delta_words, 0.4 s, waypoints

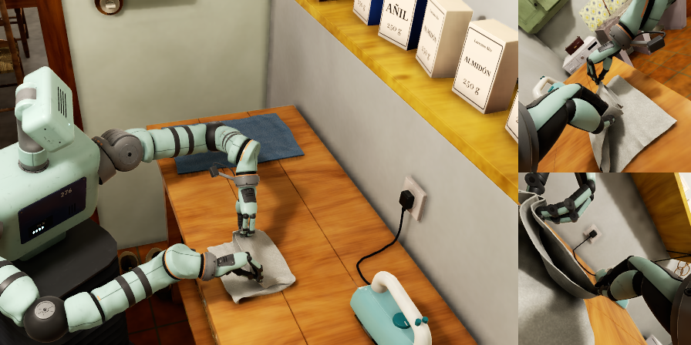R 28 1004 952, 63 78 7, 76 -63 14, 0, tips 11 40 103, 18 44 106, 3 42 105. L -8 984 1093, -12 99 -9, -35 4 94, 2, tips 14 -35 103, 17 -49 105, 4 -49 105. Camera 1924, 2 59 81, 100 -4 0

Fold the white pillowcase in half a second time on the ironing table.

R left 1 down 10 near 1 tipaway 2 tipleft 2t503506498i499492497m500497498 L left 2 down 6 near 2 tipaway 1 tipright 1 close 2t501486494i500513495m499505498
